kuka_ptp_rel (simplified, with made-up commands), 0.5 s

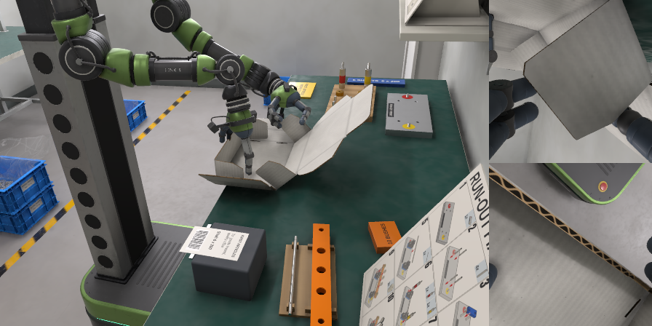R joints -21 -2 87 -21 -76 -111, 414 -91 839, -22 21 -95, -68 66 31, 120, tips 0 -69 145, 12 68 147, -12 68 147. L joints -1 0 62 114 -28 141, 538 38 884, 34 -91 -25, 92 38 -10, 48, tips 0 32 144, 12 -33 146, -12 -33 146. Torso joints 776. Base. Camera 780 -1059 1417, -29 81 -51, 95 30 -7

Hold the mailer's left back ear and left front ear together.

R: GRIP(125.8)
L: PTP_REL {A1 3.43, A2 -2.14, A3 0.46, A4 -3.20, A5 -8.76, A6 3.11}
L: GRIP(61.1)
L: SET_thumb({thumb_x 0.0, thumb_y 25.3, thumb_z 7.1})
L: SET_index({index_x 0.0, index_y -11.5, index_z 2.1})
L: SET_middle({middle_x 0.0, middle_y -11.6, middle_z 2.1})
